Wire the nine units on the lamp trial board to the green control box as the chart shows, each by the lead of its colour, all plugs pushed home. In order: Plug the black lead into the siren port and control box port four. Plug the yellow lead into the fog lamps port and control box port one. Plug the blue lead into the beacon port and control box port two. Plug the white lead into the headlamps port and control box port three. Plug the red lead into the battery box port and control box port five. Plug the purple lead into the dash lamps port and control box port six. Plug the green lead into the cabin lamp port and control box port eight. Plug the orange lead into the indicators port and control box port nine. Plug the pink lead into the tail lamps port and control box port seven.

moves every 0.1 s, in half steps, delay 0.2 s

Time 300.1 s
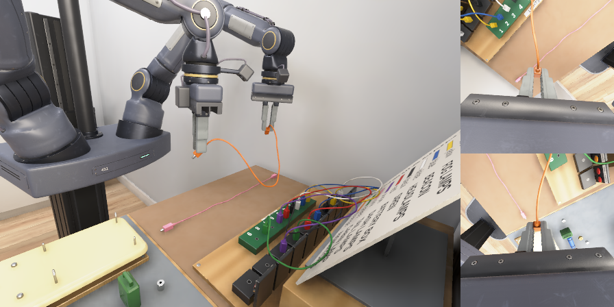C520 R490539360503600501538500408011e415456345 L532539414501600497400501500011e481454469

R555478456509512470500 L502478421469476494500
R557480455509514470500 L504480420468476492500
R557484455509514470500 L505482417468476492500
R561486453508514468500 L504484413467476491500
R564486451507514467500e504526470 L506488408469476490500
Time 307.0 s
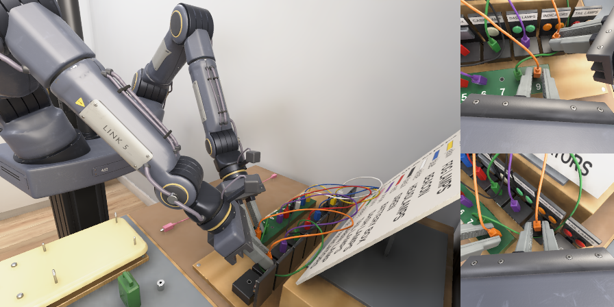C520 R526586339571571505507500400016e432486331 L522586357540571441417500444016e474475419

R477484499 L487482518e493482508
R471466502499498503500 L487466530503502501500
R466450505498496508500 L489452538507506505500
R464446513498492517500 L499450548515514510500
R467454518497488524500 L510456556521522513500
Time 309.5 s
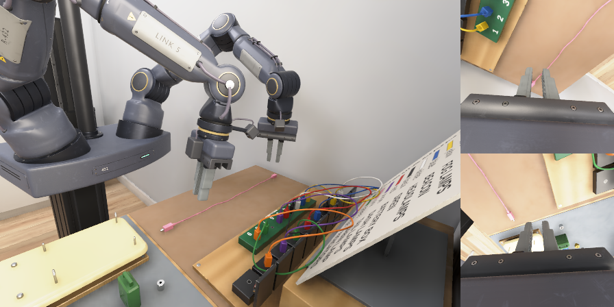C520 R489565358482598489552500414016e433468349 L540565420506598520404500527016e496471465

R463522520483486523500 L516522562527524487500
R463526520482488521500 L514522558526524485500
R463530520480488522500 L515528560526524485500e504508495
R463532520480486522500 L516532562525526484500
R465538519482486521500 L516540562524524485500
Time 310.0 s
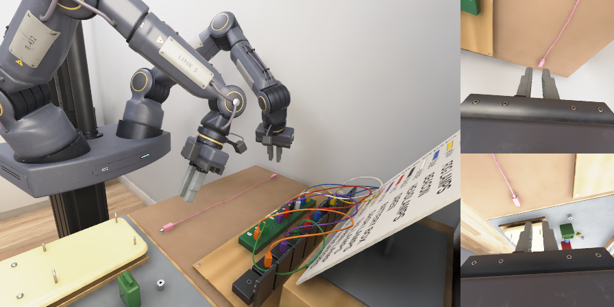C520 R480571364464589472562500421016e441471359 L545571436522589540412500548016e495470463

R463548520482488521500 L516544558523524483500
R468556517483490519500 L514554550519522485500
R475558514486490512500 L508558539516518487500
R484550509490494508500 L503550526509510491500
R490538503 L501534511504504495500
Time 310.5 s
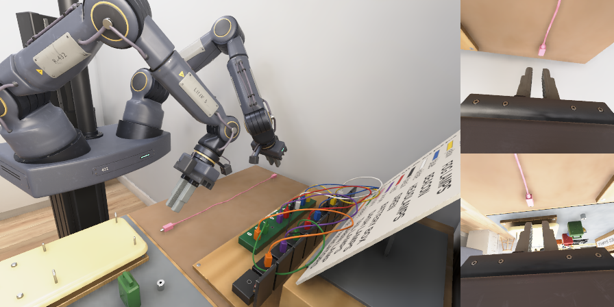C520 R471582369452575453570500429016e451482370 L550582451544575550425500566016e498474460

R496518500 L500516504
R497504499
L497498499
hold
hold
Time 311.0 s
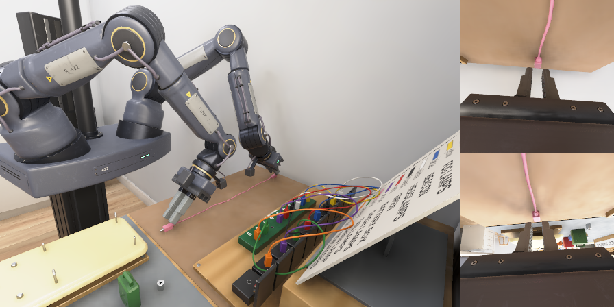C520 R469590370451571449572500430016e455488374 L551590455549571551428500569016e500480456

hold
R497500499
R496500497
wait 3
R499500498
R499504498 L497500499
R497506499 L497504499
R497508499 L497508499
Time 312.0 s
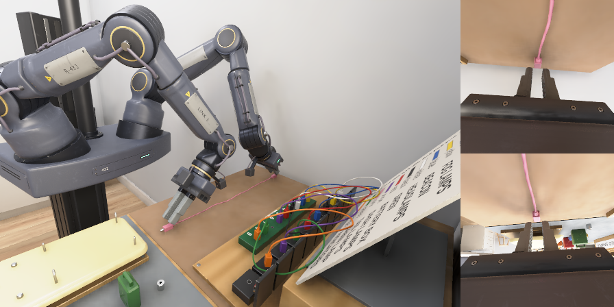C520 R469590370451571449572500430016e455488374 L551590455549571551428500569016e500480456

R497510499 L497510499
R497512499 L497510499
R497512499 L497510499
R497510499 L498510501
R498508501 L498508501
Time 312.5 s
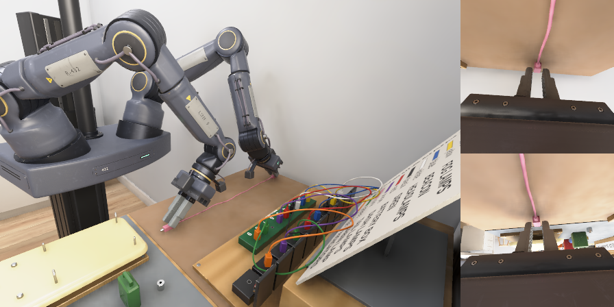C520 R469593370451571449572500430016e455490374 L550593455549571551428500569016e501482456

R498504501 L497504499
hold
hold
R497502499500500500484 L497500499500500500484
hold
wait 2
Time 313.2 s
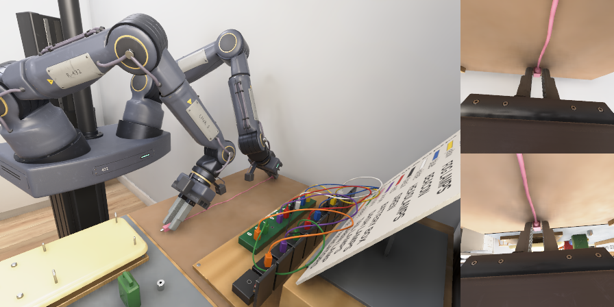C520 R469595370451571449572500430016e456491374 L551594455549570551428500569016e502484455

hold
hold
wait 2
R501486497 L497486499
R501470497503500496500e489478483 L497468495498498501500
R503444496506504494500 L493442488493492504500
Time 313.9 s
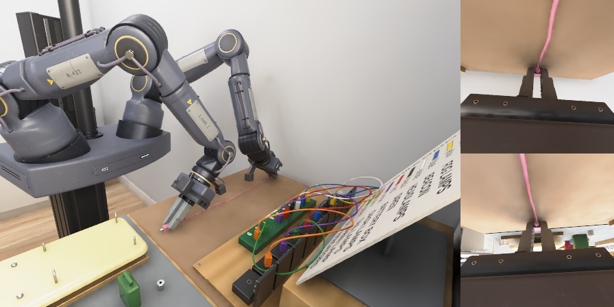C520 R469595370451570449572500430011e456492374 L550594455549571551428500569011e502484455

R505426493510510492500 L491424480490486508500e479452532
R510410490513516486500 L490408469486480512500e477448538
R516406487515518482500 L488406461483476514500e477454533
R519410485517518481500 L485410456478474514500e478464526
R522418481516520480500 L486418453476472515500e482474521
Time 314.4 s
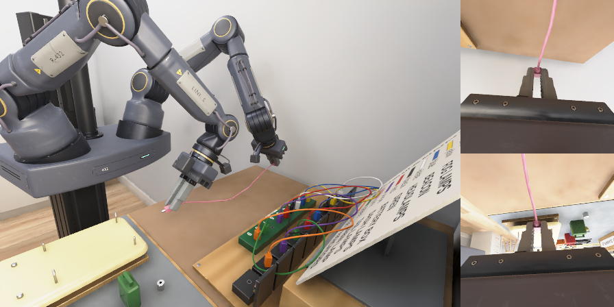C520 R471577368454578459566500425011e449479367 L549577449538578550420500560011e497473461

R523424480515520478500 L486424450475472514500e487482518
R524432478515520478500 L488432449475472514500
R524440478517518477500 L489440451475472512500
R527444474516518475500 L491444450474472510500
R528450473513518474500 L491450450473474508500
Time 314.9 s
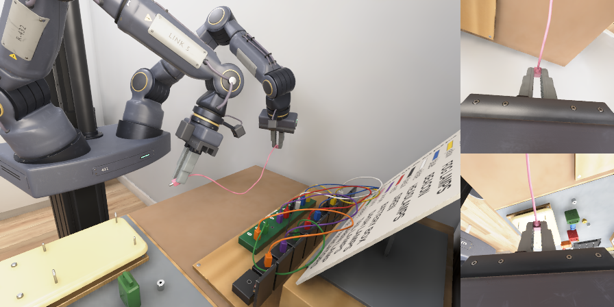C520 R478558363464591478552500415011e435465357 L546557437516591538408500539011e492466467

R529454470512520473500 L492454448472474507500
R529456470512520473500 L493456447469474506500
R530460467512518473500 L493460447471474505500
R531466469510516472500 L493464447470474503500
R532468466509518470500 L492468445470476503500
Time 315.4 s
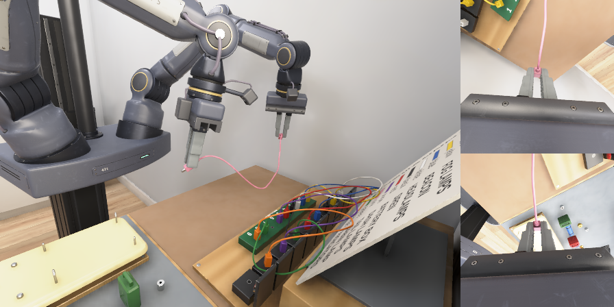C520 R485545355485599494537500407011e423458350 L544545423503599516401500516011e491464469

R533470465509518470500 L494470444469476501500
R535472465509518470500 L496474443470476499500
R535474465509516470500 L498474442469476497500
R536476462506516469500 L498476442469476497500
R538478461503516469500 L498478439470476496500
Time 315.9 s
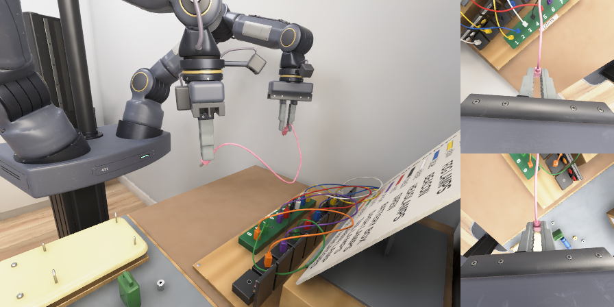C520 R495538346511599502521500402011e414456345 L543538408501599489400500493011e490463471

R540480460503518469500 L497480437469476494500
R541482459505518468500 L500482434468476492500
R540484457503518469500 L501484436470476491500
R544488455501516470500 L502488430471476489500
R549490452499516469500 L504490425470476487500
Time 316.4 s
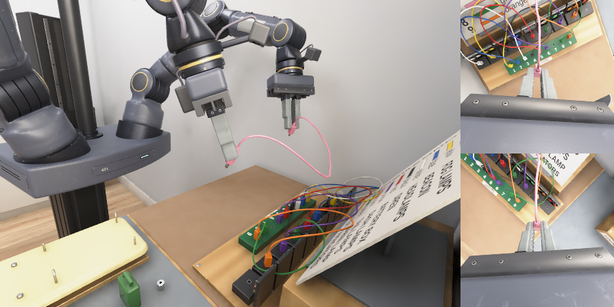C520 R506533336538592503506500400011e408455341 L543533392511593464404500471011e488461473

R555496447499518469500 L508496416470476487500
R558504443499518469500 L511504409472476486500
R557524446497516470500 L509524406473478485500
R548544455496514472500 L502544412478480485500
R519568489498510480500 L479568450485486490500
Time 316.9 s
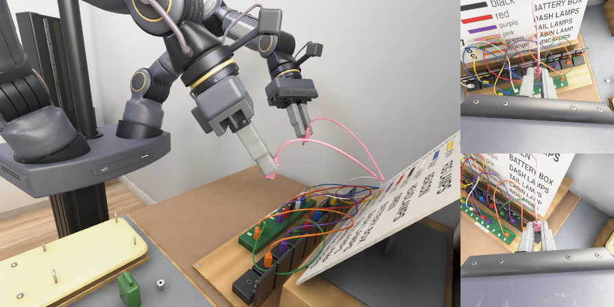C520 R519532322561579495491500400011e410458338 L545532370530579446413500451011e487460466

R486584524499506489500 L459584493492492493500
R467592543 L450592525
R462596544499500498500 L452596533
R469602535 L464602529
R478608526 L475606521
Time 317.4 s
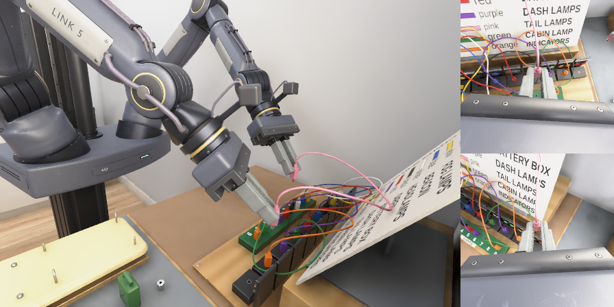C520 R520552323570571489484500401011e417462339 L538552364540571442417500444011e482460450

R486600517 L484600513
R491590509 L490590508
R496564505 L495564503
R497546504 L496546502
R497524504 L498522501
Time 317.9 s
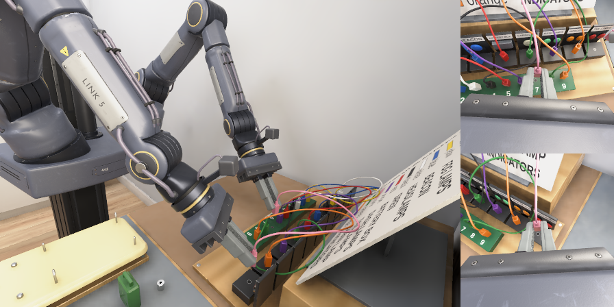C520 R516578328570571489485500401011e430470342 L533577368540571442417500444011e482468435

R498506501
R498498501
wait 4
R499498503
hold
hold
hold
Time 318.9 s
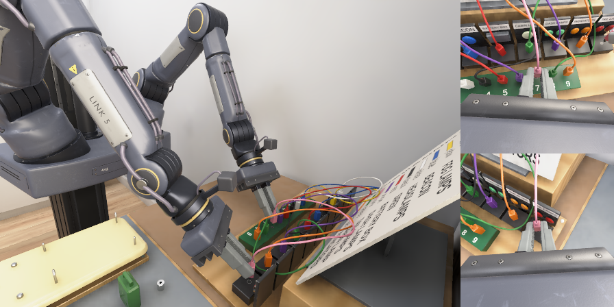C520 R516582328570571489485500401011e433474342 L533582368540571442417500444011e483472431

R499502503 L496502502e499504494
R499504503 L497506504e500508491
R499508503 L499510503
R498510501 L501510502
R498512501 L498512501
R499516503 L498518501
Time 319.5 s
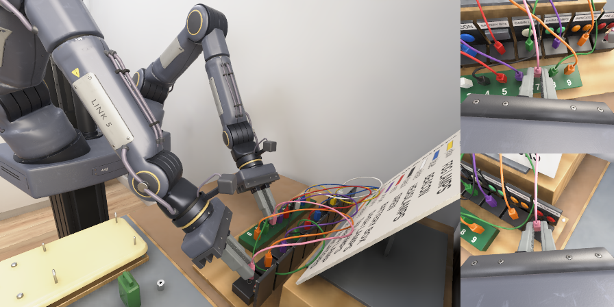C520 R516584328570570489485500401011e434475342 L533584368540571442417500444011e483473430

R499524503 L498524501
R499528503 L498528501
R499526503 L498528501
R499518503
hold
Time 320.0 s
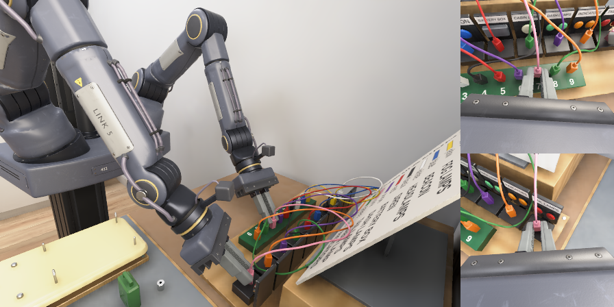C520 R516586329571569489484500401011e436478342 L533586368541570441417500444011e484476428

hold
R499508503 L498510501
R498502501501500506510 L498502501504500503510
R498500501500500504505 L496500502503500501505
hold
hold
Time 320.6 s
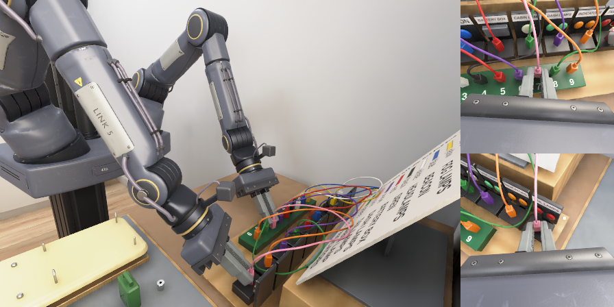C520 R516586328570570489484500401011e436477342 L533586368540570441417500444011e484476428

hold
hold
hold
R493496504 L497498506
R486494503 L492496511
R481490503 L492492514
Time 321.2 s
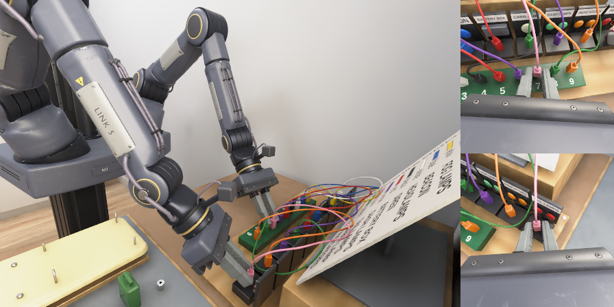C520 R516587328570571489484500401016e436477342 L533586368540571442417501444016e483475428

R477484504 L489488513
R471468505 L486480517
R460448506 L484468520
R444436510 L482458526
R430430514500500500540 L476454531
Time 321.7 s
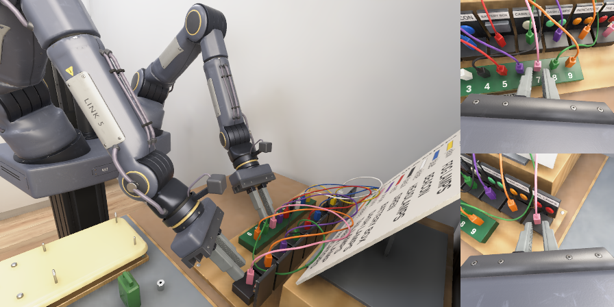C520 R511583329570571489484500401016e433472343 L531584371540571442417501444016e482472429

R420428517500500500540 L470448542
R418434520500498500540e421438514 L464442550500500500540
R420442524500498500540e423444518 L459434559500500500540
R423450526500500500540e427452520 L457432563501500502540
R433458528501500502540e434460521 L459436559501500502540
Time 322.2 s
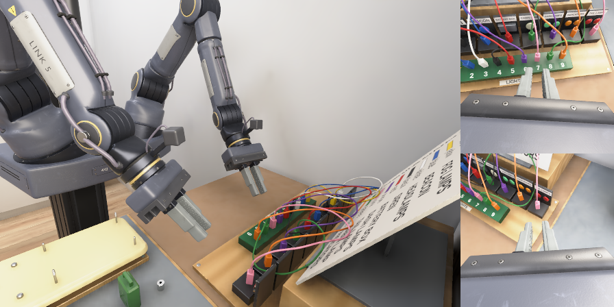C520 R493565333570570489485500401016e415455346 L524571381541570442417501444016e476460439

R446468526501500502529 L465446552500500500540
R462480519 L473460538500502500532
R475488514 L481472527
R488494507 L490486515
hold
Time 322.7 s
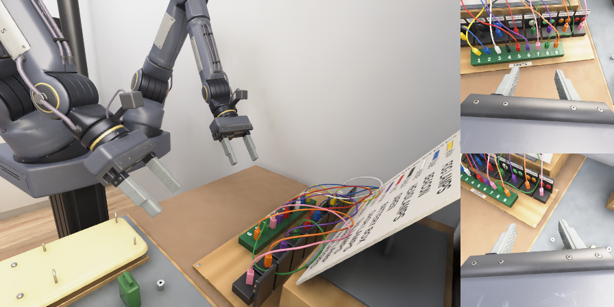C520 R477556339570571489485500401070e399446351 L515557394540571442417501444067e466446457

L498498501
hold
hold
hold
R498498501
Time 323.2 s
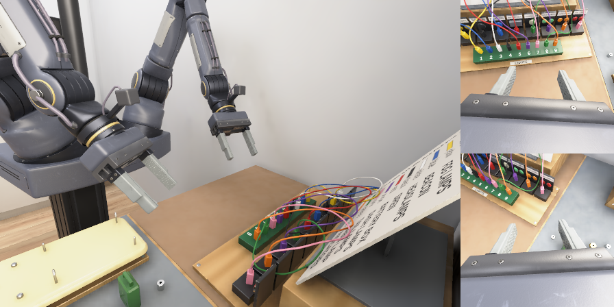C520 R476555340570571489485500401070e397445352 L514555396540571442417500444070e465445460

hold
hold
hold
hold
hold
